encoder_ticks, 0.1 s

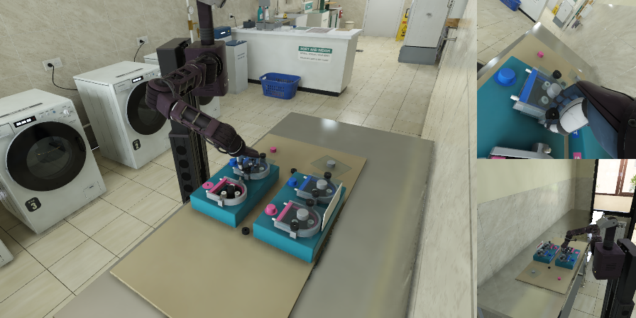R joints 79 109 -100 92 133 -59 -83, 280 -489 113, 0 0 -100, 68 73 0, 20, tips 13 22 105, 20 54 106, 6 55 105, -8 34 56, -18 33 50. Torso joints 741. Base. Camera 399 -1299 691, -15 82 -55, 99 15 -5
2949,3284,912,3090,3557,1375,1108,20,13,22,105,20,54,106,6,55,105,-8,34,56,-18,33,50,741,0,0,2048

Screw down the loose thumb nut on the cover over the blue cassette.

2944,3293,912,3103,3554,1400,1134,5,13,28,103,20,49,106,6,50,105,-9,34,56,-18,33,49,741,0,0,2048
